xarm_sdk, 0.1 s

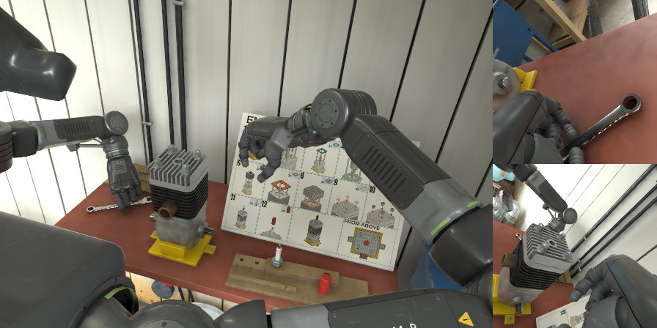R 456 -185 271, 13 23 -96, 48 84 26, 17, tips 15 25 124, 15 69 125, 7 43 74, -10 41 66, -21 40 59. L 559 196 -4, 5 -7 -100, 78 62 0, 2, tips 18 -34 106, 19 -59 107, 6 -43 72, -10 -40 64, -21 -39 58. Base. Camera -108 -326 633, 82 23 -52, 30 -95 5
right.set_servo_cartesian([455.7, -185.2, 271.0, 164.8, -0.1, 150.3])
right.set_gripper_position(147)
right.move_thumb(14.8, 24.6, 124.3)
right.move_index(15.4, 69.2, 125.4)
right.move_middle(6.5, 43.2, 74.4)
right.move_ring(-9.7, 40.6, 66.2)
right.move_little(-21.0, 39.6, 59.4)
left.set_servo_cartesian([559.2, 196.4, -3.6, -179.7, 4.9, 128.4])
left.set_gripper_position(16)
left.move_thumb(17.7, -34.3, 105.7)
left.move_index(18.8, -58.6, 107.4)
left.move_middle(5.9, -43.4, 71.7)
left.move_ring(-10.2, -40.2, 63.7)
left.move_little(-21.4, -39.2, 57.9)
base.move(0.0, 0.0, 0.0)

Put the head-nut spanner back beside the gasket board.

right.set_servo_cartesian([455.4, -185.1, 271.3, 164.8, -0.1, 150.3])
right.set_gripper_position(143)
right.move_thumb(14.9, 24.4, 124.3)
right.move_index(15.4, 69.1, 125.4)
right.move_middle(6.5, 43.2, 74.5)
right.move_ring(-9.8, 40.7, 65.3)
right.move_little(-21.3, 39.6, 59.0)
left.set_servo_cartesian([559.4, 196.5, 1.3, -179.8, 5.0, 128.4])
left.set_gripper_position(0)
left.move_thumb(18.2, -37.9, 105.0)
left.move_index(19.4, -54.7, 106.6)
left.move_middle(5.9, -43.4, 68.8)
left.move_ring(-10.2, -40.2, 60.8)
left.move_little(-20.3, -39.7, 55.8)
